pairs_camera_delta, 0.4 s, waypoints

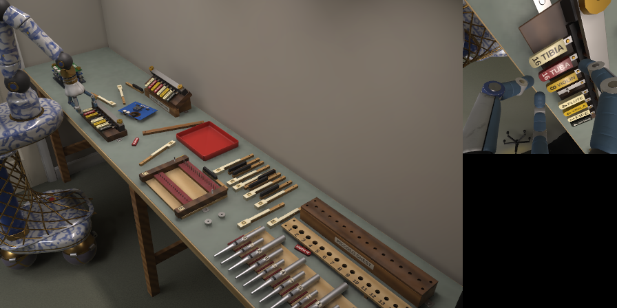R -710 -208 2223, 14 82 55, 92 10 -38, 55, tips 0 -19 146, 59 35 147, -17 9 147. Base. Camera 1153, -2 -82 -57

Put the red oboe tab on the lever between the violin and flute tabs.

position x=+49 y=-22 z=-40 rotation rx=+0.0 ry=+0.0 rz=+0.1 grip=+1 index index_x=+1 index_y=+0 index_z=+0 middle middle_x=+0 middle_y=+0 middle_z=+0 | base forward=+0 left=+0 turn_left=+0.0
